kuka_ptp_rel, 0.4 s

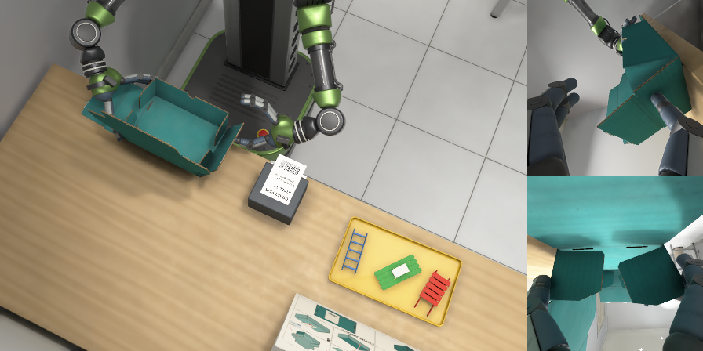R joints 8 -9 93 59 -52 169, 470 -88 42, 2 79 -61, -100 2 -1, 126, tips 0 -95 132, 12 87 139, -12 94 134. L joints 36 -10 80 74 -82 -147, 402 172 94, 24 -94 24, 63 -4 -77, 103, tips 0 61 145, 12 -60 147, -12 -59 147. Torso joints 723. Base. Camera 954 470 1489, -30 -12 -95, -43 90 2

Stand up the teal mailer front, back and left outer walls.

R: PTP_REL {A1 -0.01, A2 0.05, A3 -0.07, A4 -0.02, A5 0.01, A6 0.02}
R: SET_thumb({thumb_x 0.0, thumb_y 3.8, thumb_z 2.2})
R: SET_index({index_x 0.0, index_y -5.3, index_z 2.4})
R: SET_middle({middle_x 0.0, middle_y -4.4, middle_z 2.6})
L: PTP_REL {A1 -1.40, A2 1.22, A3 -5.04, A4 5.01, A5 -0.14, A6 2.86}
L: GRIP(114.0)
L: SET_thumb({thumb_x 0.0, thumb_y 5.8, thumb_z 1.1})
L: SET_index({index_x 0.0, index_y -2.8, index_z 0.0})
L: SET_middle({middle_x 0.0, middle_y -4.9, middle_z 0.1})
